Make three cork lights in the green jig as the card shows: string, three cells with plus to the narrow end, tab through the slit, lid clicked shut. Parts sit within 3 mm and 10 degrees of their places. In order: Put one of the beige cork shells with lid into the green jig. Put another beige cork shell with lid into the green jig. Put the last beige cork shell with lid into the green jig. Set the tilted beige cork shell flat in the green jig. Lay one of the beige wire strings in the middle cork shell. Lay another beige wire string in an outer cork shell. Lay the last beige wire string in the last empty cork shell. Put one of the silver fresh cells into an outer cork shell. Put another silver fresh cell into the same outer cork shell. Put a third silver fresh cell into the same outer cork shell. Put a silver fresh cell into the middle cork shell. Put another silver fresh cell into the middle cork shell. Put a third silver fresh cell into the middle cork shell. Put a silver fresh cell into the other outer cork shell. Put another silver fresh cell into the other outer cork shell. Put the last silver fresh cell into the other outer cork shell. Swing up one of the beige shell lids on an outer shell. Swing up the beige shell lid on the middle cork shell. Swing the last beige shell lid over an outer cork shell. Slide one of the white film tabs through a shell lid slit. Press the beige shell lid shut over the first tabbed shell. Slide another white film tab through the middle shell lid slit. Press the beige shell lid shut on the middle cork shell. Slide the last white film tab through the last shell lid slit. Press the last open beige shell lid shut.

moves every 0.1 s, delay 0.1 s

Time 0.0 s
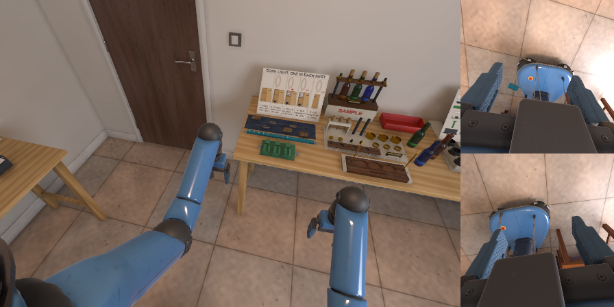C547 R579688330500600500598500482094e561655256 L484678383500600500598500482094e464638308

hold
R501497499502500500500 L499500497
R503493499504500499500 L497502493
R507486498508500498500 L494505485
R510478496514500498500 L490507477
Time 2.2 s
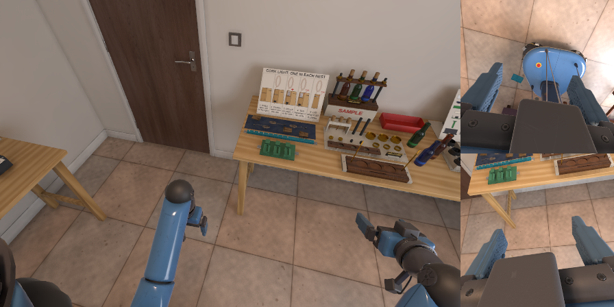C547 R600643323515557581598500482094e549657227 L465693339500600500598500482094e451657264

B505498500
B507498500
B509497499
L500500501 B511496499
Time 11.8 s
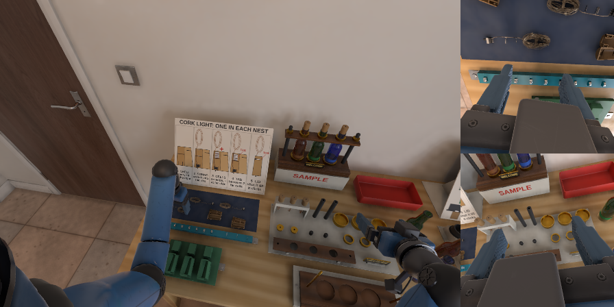C547 R600643322515557581598500482094e549657227 L446702368502600499595497468068e448650289

L474513540500506500500
L475512540500506500500
L478511537501505500500
L481509531501504500500
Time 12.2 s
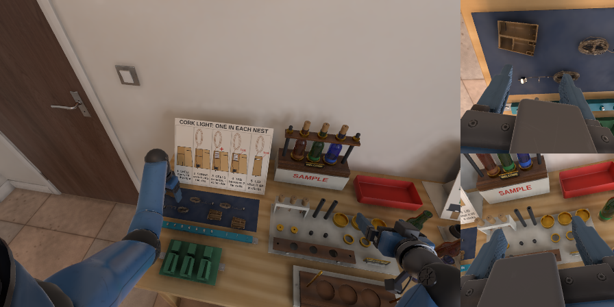C547 R600644322515557581598500482094e549657227 L435708385503600498592496460068e443640307

L487506522500503500500
L492503513500502500500
L496501505
L499500501501500500500
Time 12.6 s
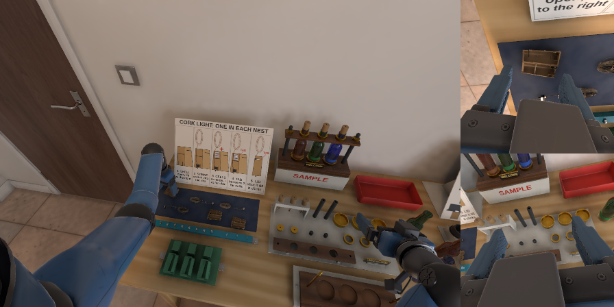C547 R600644322515557581598500482094e549657227 L431710392503600498590496457068e440632316

hold
hold
L501503499500499500500
L502506497
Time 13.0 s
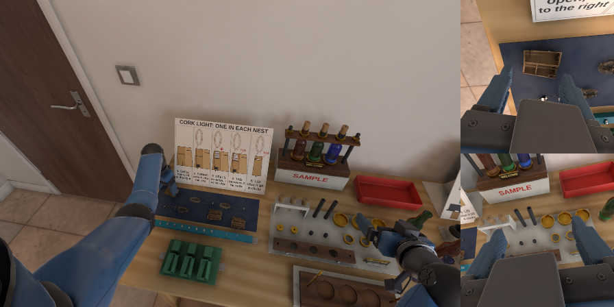C547 R600644323515557581598500482094e549657227 L431710392503600499591496458068e440632316

L503509496500498500500
L502510497
L501509498500499500500
L501507499
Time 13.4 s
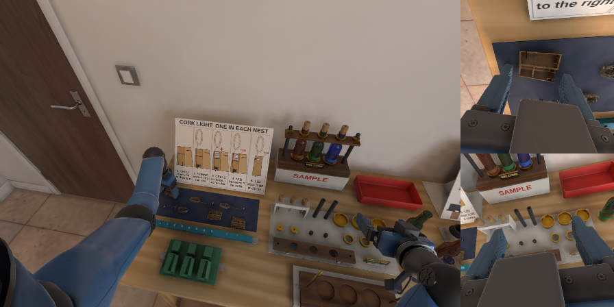C547 R600644323515557581598500482094e549657227 L432715390503600498591496460068e440633316

L500504500
L500501500
hold
L500500500500500500482
hold
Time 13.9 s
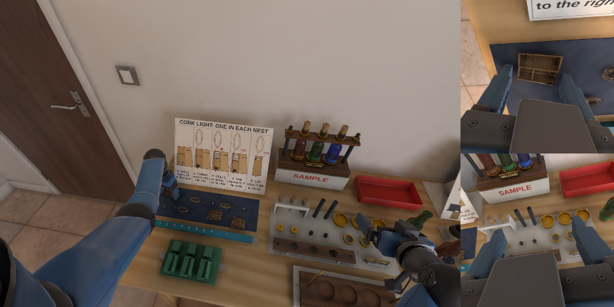C547 R600644323515557581598500482094e549657227 L432716390503600498592496460068e440632316

hold
hold
hold
hold
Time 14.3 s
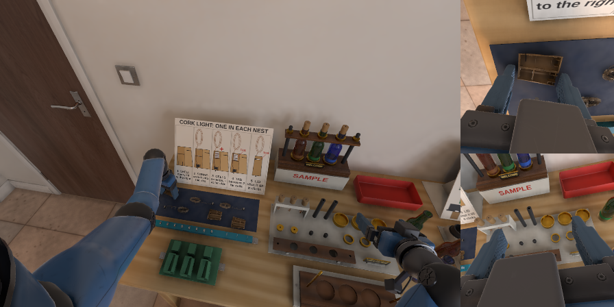C547 R600644323515557581598500482094e549657227 L432716391503600498592496460053e440632316

hold
L500500499500500500496
hold
hold
L500493500
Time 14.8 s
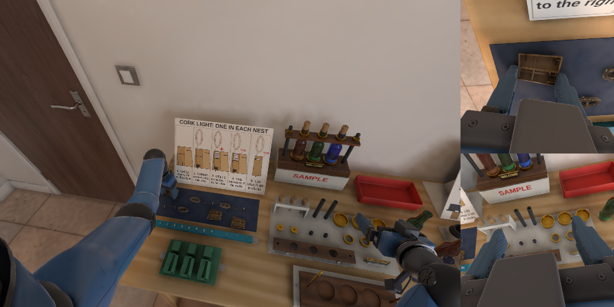C547 R600644323515557581598500482094e549657227 L432716390503600498592496460053e440632316

L500486499500501500500
L502477492500505500500
L505472481500510500500
L508480466500519501500
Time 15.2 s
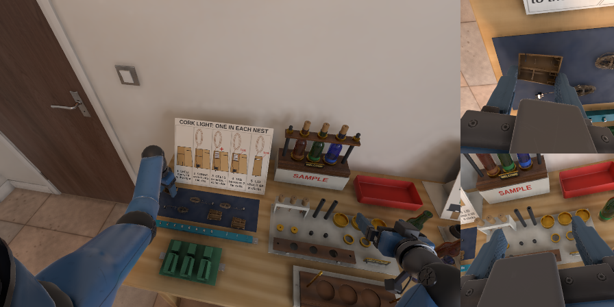C547 R600644322515557581598500482094e549657227 L433707386503600499588497453053e442639308

L510491453500526501500
L511498447500529500500
L512500447500530500500
L512500448500530501500
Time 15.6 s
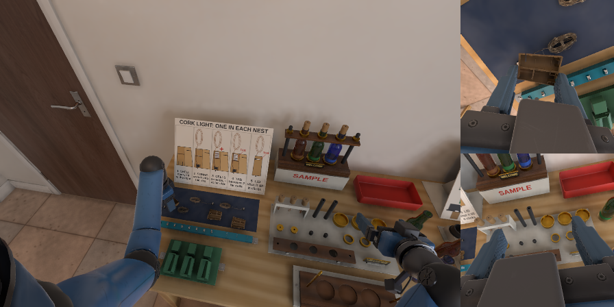C547 R600644323515557581598500482094e549657227 L438704366502600499562498421053e445651287

L512500448500530501500
L512500447500530500500
L512500447500529500500
L512500448501529500500
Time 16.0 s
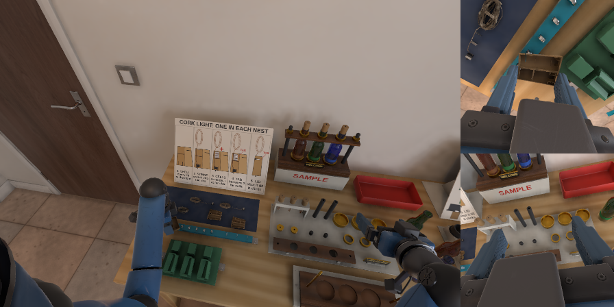C547 R600644323515557581598500482094e549657227 L443704342500600499521499402054e448657264

L511501449501529500500
L508504453500524500500
L506507460499517500500
L502508473500509500500
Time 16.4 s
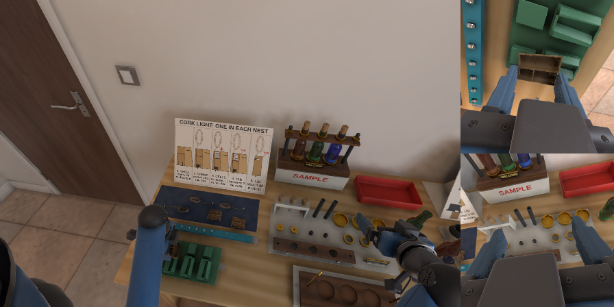C547 R600643323515557581598500482094e549657227 L447706322500600500485500401054e449657243

L499507484500503500500
L499504493
hold
L500500500
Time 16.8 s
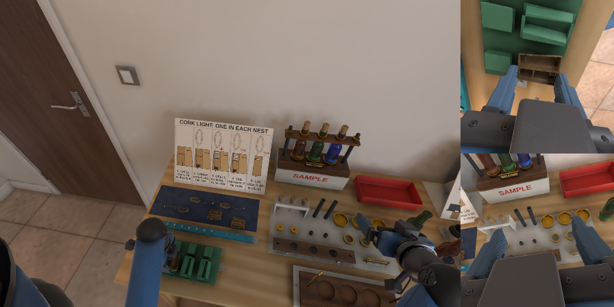C547 R600644323515557581598500482094e549657227 L447707318500600500483500402053e449656238

hold
L500500500
L500503500
L499505499
L499506499
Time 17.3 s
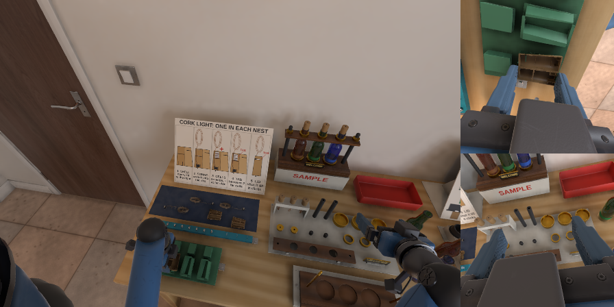C547 R600644323515557581598500482094e549657227 L447709318500600500483500402053e449656238

L500505499
L500504500
hold
hold
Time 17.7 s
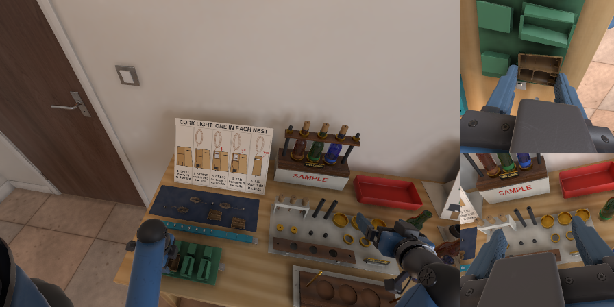C547 R600644323515557581598500482094e549657227 L446710318500600500483500402054e449656238

hold
L500500499
L500498499
hold
hold
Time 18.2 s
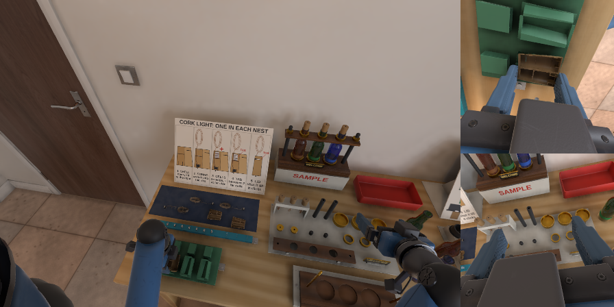C547 R600644323515557581598500482094e549657227 L446709317500600500483500402054e450656238

L500501500
L500503500
L500503500
hold
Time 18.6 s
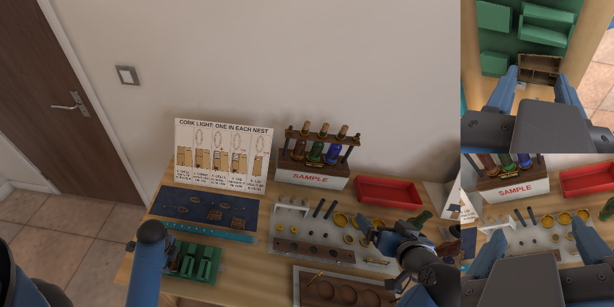C547 R600643323515557581598500482094e549657227 L446710317500600500483500402054e449656238

hold
L500500501
L500498501
L500497501
L500499500
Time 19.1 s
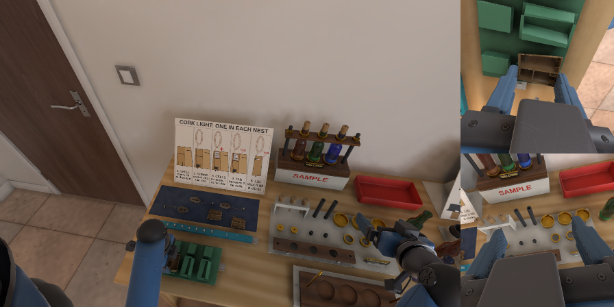C547 R600644323515557581598500482094e549657227 L446709318500600500483500402054e450656238

L500502500
L500503500
L500502500
hold
hold
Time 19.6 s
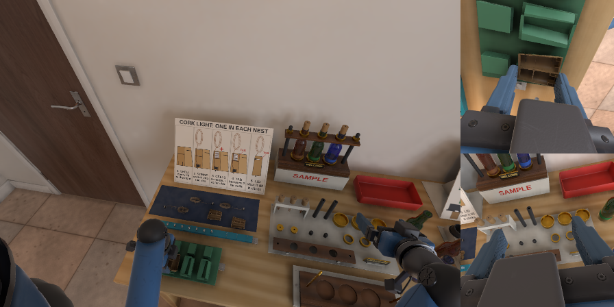C547 R600644323515557581598500482094e549657227 L446710318500600500483500402054e449656238

L500499499
L500497498
hold
L500500499
L500502500
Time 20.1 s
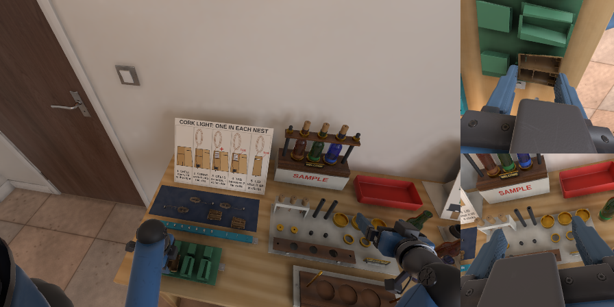C547 R600644323515557581598500482094e549657227 L446709317500600500483500402054e450656237

L500504500
hold
hold
L500500500
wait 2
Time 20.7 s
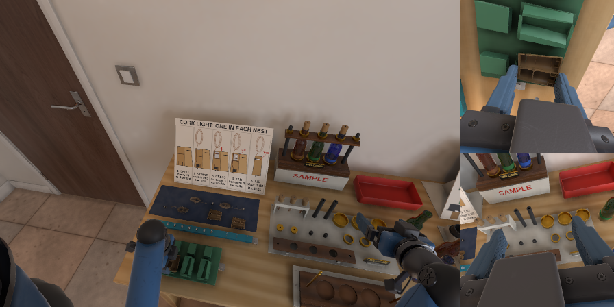C547 R600644323515557581598500482094e549657227 L446710317500600500483500402054e449656237

hold
L500500500500500500510
L500500500500500500508
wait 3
L500495500
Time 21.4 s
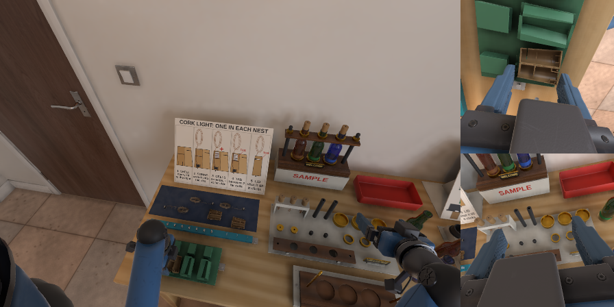C547 R600644323515557581598500482094e549657227 L446710317500600500483500402062e449656237

L500490500
L507488509500492500500
L515488520501481500506
L522492532501471500500
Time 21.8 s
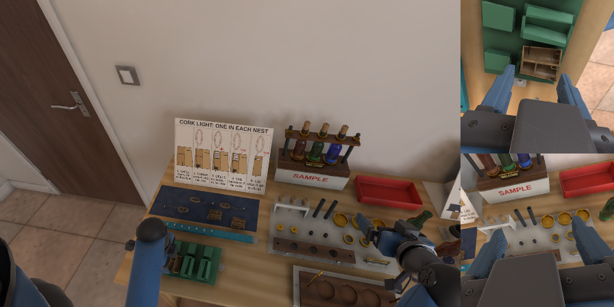C547 R600643323515557581598500482094e549657227 L449706320500600500491500400062e449657242

L528497539501464500500
L531499542501461500500
L531500542501460500500
L530499542501460500500
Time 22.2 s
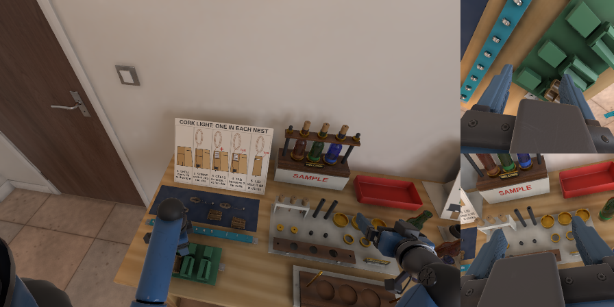C547 R600644322515557581598500482094e549657227 L461704337499600501544502410068e450658260

L530499541501460500500
L531500541501460500500
L531500541501461500500
L528504538501469500500
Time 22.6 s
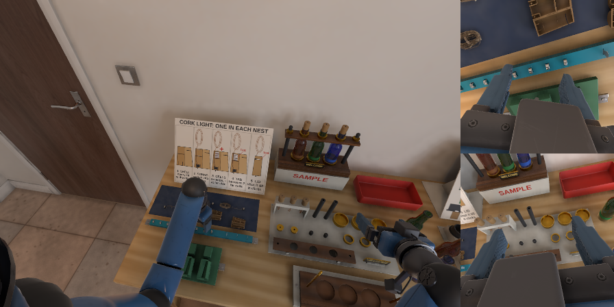C547 R600643323515557581598500482094e549657227 L475705355497600501587503451068e456653280

L524510533501478500500
L517512523501488500500
L510510513500495500500
L504506506
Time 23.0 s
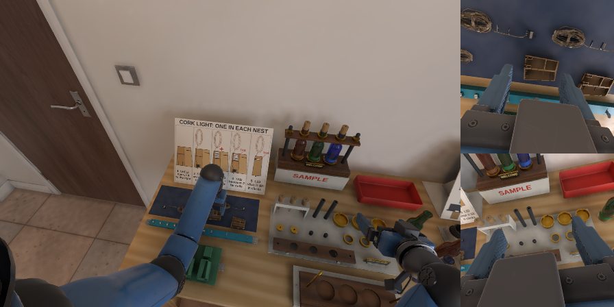C547 R600644322515557581598500482094e549657227 L484709367496600501597504478068e461648291

hold
hold
hold
hold
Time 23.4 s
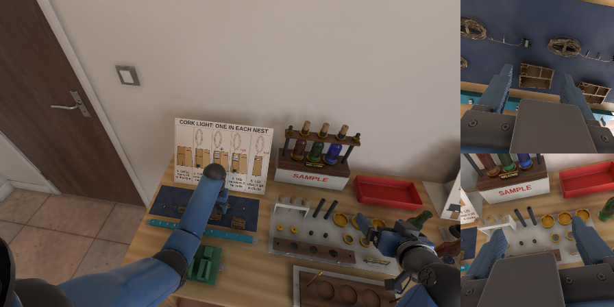C547 R600644323515557581598500482094e549657227 L485710369496600501598504478068e462648292

L500503500
L500507500
L500509500
L500510500
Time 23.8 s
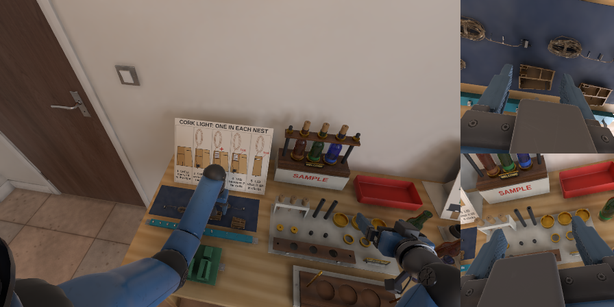C547 R600644323515557581598500482094e549657227 L485712369496600500598504478068e462648293

L500510500
L500507500
L500503500
L500501500
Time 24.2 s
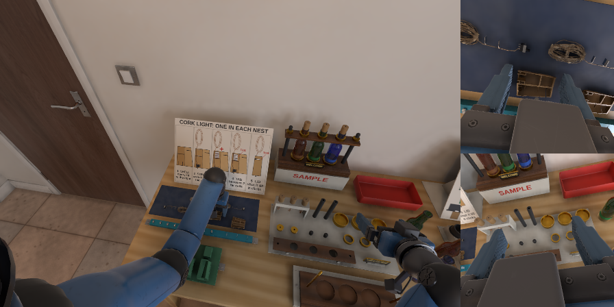C547 R600644323515557581598500482094e549657227 L485715369496600500598504478068e462648293

hold
L500500500501500499482
hold
L499500499500500500500
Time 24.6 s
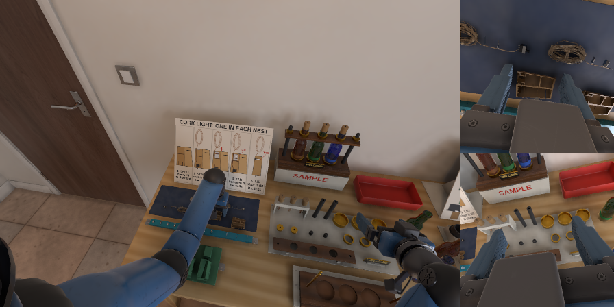C547 R600644323515557581598500482094e549657227 L485716369497600501598503478068e462648292

L500499500
hold
hold
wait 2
L500493500
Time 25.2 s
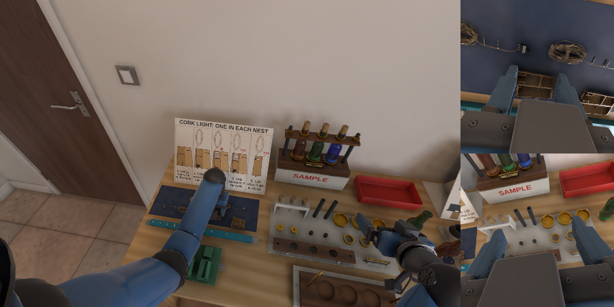C547 R600644323515557581598500482094e549657227 L485716369497600501598504478054e462648292

L499485498500498500500
L495476490500491500500
L491472481500483500500
L486481469499472499500
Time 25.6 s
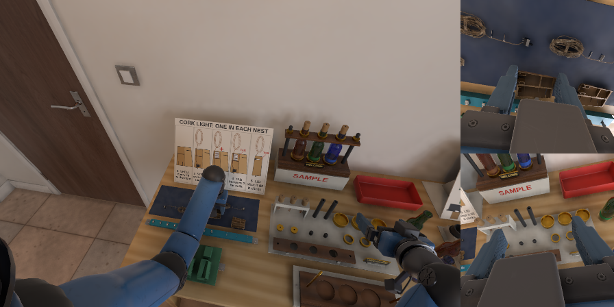C547 R600644322515557581598500482094e549657227 L483708366497600501599503487054e460650288

L482492460499463499500
L480498457500459499500
L480500457500459500500
L480501456499459500500
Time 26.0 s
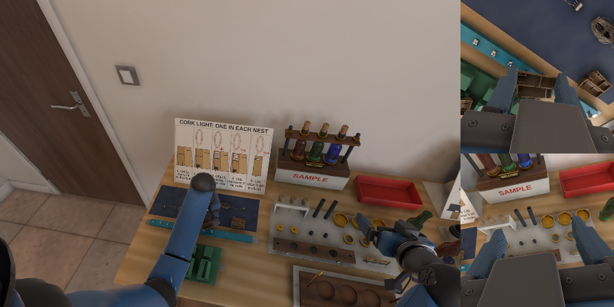C547 R600644323515557581598500482094e549657227 L476704349498600500591502541054e454656271

L481500457500459499500
L481500457500459499500
L481500457500460500500
L483503459500466500500
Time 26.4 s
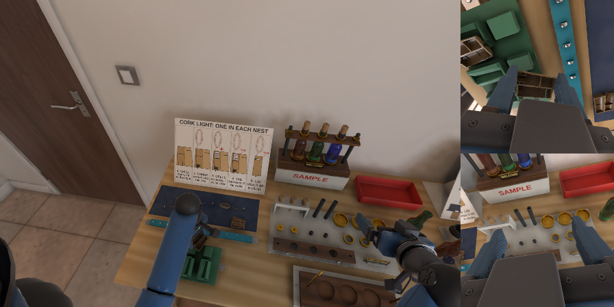C547 R600644323515557581598500482094e549657227 L467704330500600499550501587054e448658251

L485506463501473500500
L490507473500484500500
L495507483500494500500
L499505493
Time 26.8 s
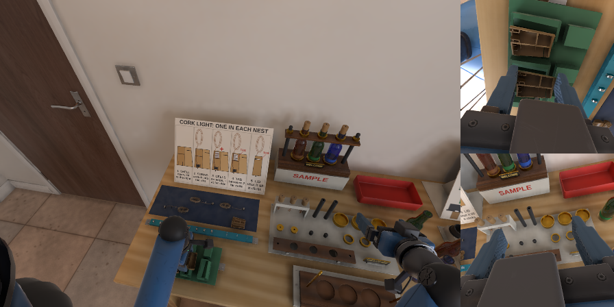C547 R600643323515557581598500482094e549657227 L461706316500600500518500598054e446656238

L500502498
hold
hold
L500502500
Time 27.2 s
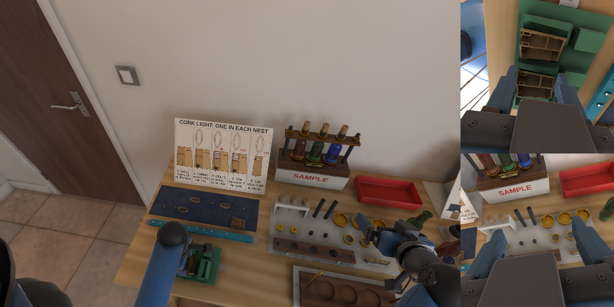C547 R600644323515557581598500482094e549657227 L461707315500600500518500598054e446656237

L500505500
L500506500
L500506500
hold
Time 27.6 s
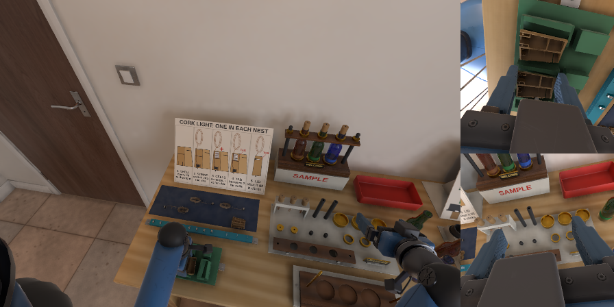C547 R600644323515557581598500482094e549657227 L461709315500600500518500598054e446656237

hold
hold
L500500500500500500510
L500500500500500500508
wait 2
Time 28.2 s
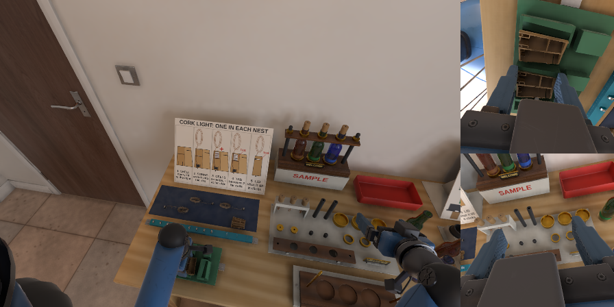C547 R600644323515557581598500482094e549657227 L461710315500600500518500598062e446656237

hold
hold
L500496500
L500490500
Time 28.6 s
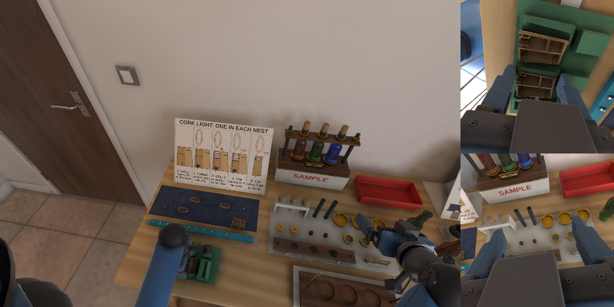C547 R600644323515557581598500482094e549657227 L461710315500600500518500598062e446656237

L506486506500507500500
L517487516499518500500
L527492525499529501506
L534496532499536501500
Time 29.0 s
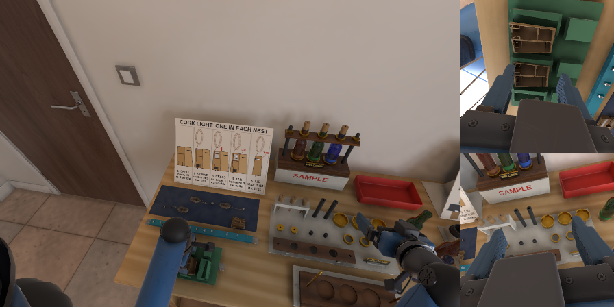C547 R600643323515557581598500482094e549657227 L466705320500600500536500593062e447657246

L537499535499540500500
L537500535499541500500
L537499535500540500500
L537499535500540500500
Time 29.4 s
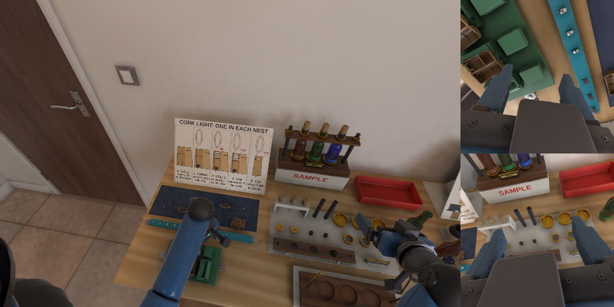C547 R600644322515557581598500482094e549657227 L482704335498600499583502556068e454657264

L537499535500541501500
L537500535500541501500
L536503534500536500500
L533509531500527500500
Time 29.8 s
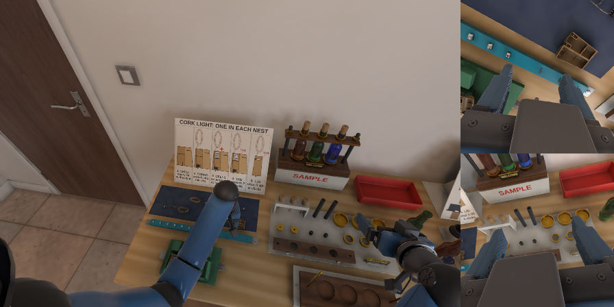C547 R600644323515557581598500482094e549657227 L499705350496600500600504498068e465652282

L526511524500517500500
L516510515501508499500
L507507507501502499500
L502503502
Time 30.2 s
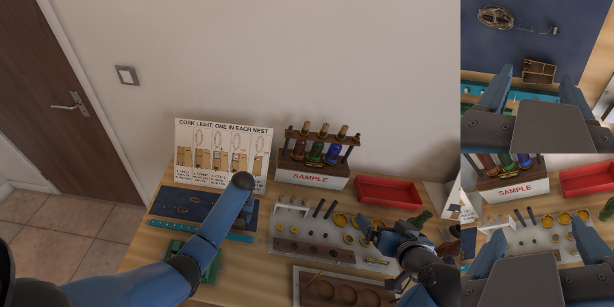C547 R600644322515557581598500482094e549657227 L508709359496600501597504476068e470647290

hold
hold
hold
L500504500
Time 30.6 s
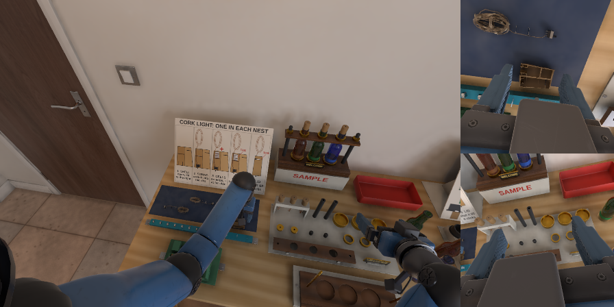C547 R600644323515557581598500482094e549657227 L509709360496600501597504476068e471647290

L500507500
L499510500
L499511500
L500510499
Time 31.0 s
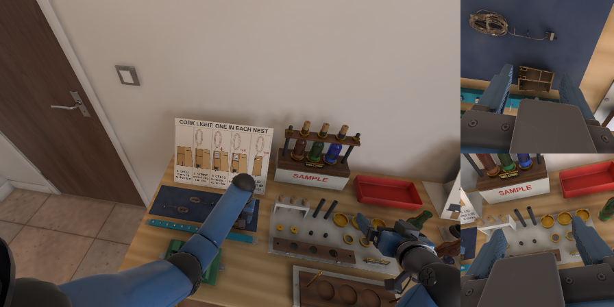C547 R600644323515557581598500482094e549657227 L509713360496600501597504477068e471647290

L501507500
hold
hold
L500500500500500500482
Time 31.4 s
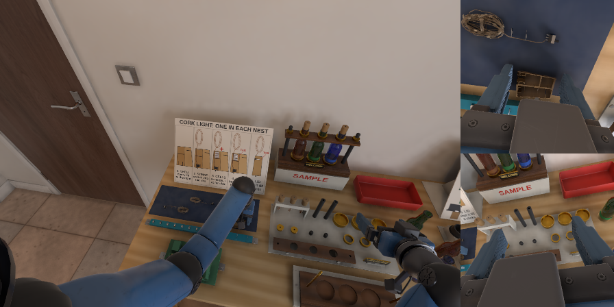C547 R600644323515557581598500482094e549657227 L509716360496600501597504477068e471647291

hold
hold
hold
hold
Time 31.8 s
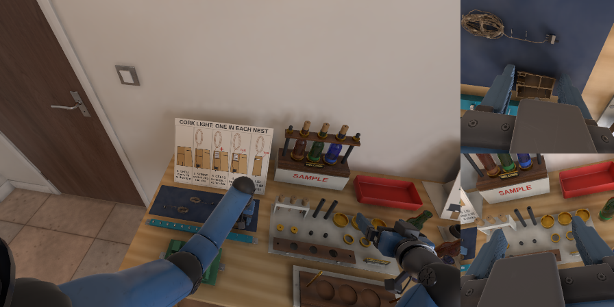C547 R600644323515557581598500482094e549657227 L509716360496600501597504477053e471647291

hold
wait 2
L499492500
L498484498500499500500
L494476492500491500500
